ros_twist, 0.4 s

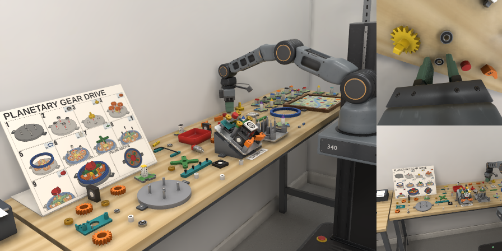R 16 -615 25, -1 0 -100, 79 61 0, 31. Base. Camera 1433 390 482, -71 -64 -29, -66 75 -7

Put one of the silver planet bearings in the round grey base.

twist: {linear: {x: 0.000, y: -0.001, z: -0.009}, angular: {x: 0.00, y: 0.00, z: 0.00}}
gripper: {position: 0.031}
cmd_vel: {linear: {x: 0.000, y: 0.000}, angular: {z: 0.000}}
